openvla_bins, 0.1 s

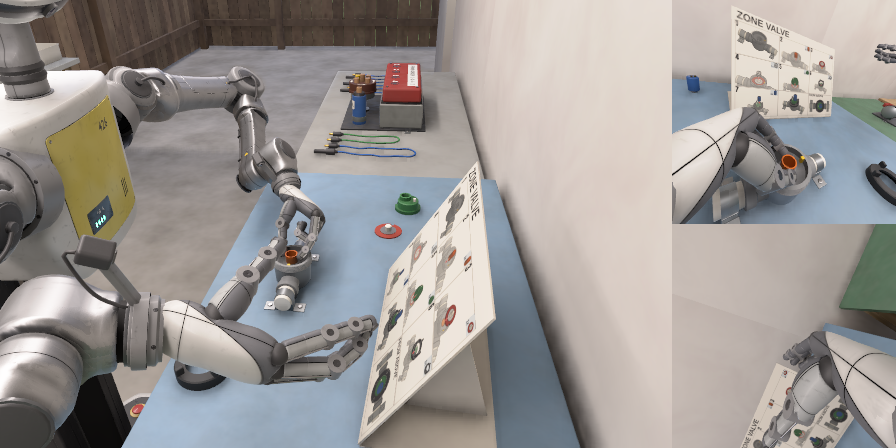R -18 60 484, 67 -44 60, 69 66 -29, 104, tips 9 -10 133, 25 112 135, 7 113 135, -11 113 131. L -88 56 1004, -25 93 -28, -94 -17 30, 11, tips 15 -32 134, 17 -70 135, 7 -48 68, -11 -47 60. Base. Camera 637, -2 -85 -52

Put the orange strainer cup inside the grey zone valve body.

128 128 128 128 128 128 255 128 128 128 128 128 128 128 128 128 128 128 128 128 128 128 128 128 128 30 128 129 128 128 127 128 128 128 128 128 128 128 128 128 128
